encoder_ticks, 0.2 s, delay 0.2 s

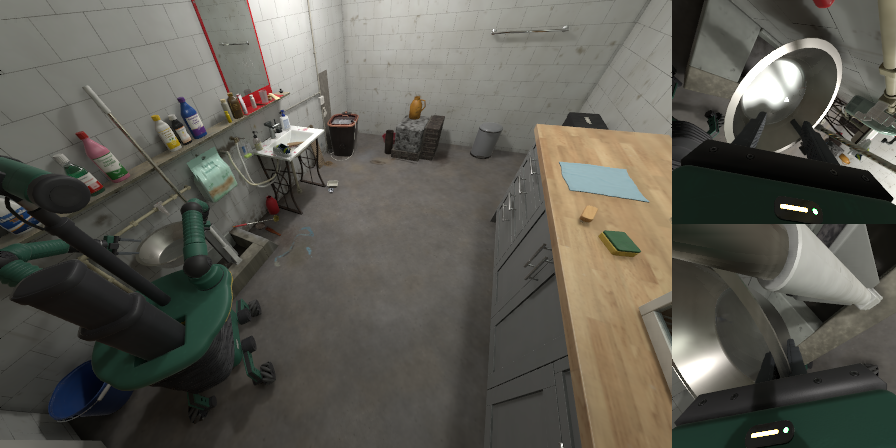R joints 4 67 9 63 30 56 -22, 615 -51 554, -3 54 -84, 6 -84 -54, 13. L joints 61 34 49 111 22 37 18, 530 212 720, 35 -53 -77, 70 -40 59, 60. Torso joints 355. Base. Camera -745 -593 1648, 66 -23 -71, -41 -91 -9
2098,2808,2153,2765,2384,2690,1795,13,2744,2439,2606,3308,2303,2467,2248,60,355,0,0,2048

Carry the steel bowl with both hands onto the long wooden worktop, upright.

2116,2815,2167,2761,2397,2702,1777,0,2773,2392,2615,3397,2229,2371,2128,60,355,0,0,2048
